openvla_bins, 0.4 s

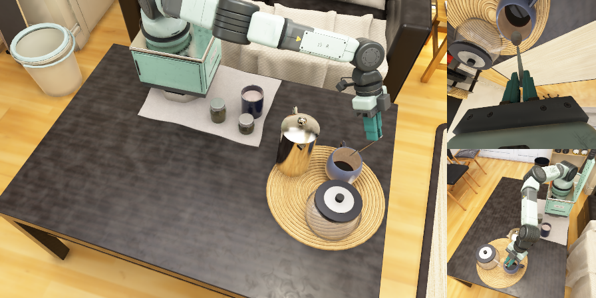R 408 -41 1000, 28 86 43, 69 -49 53, 12. Camera 1047, -3 -56 -83

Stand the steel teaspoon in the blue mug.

128 155 169 128 128 128 0
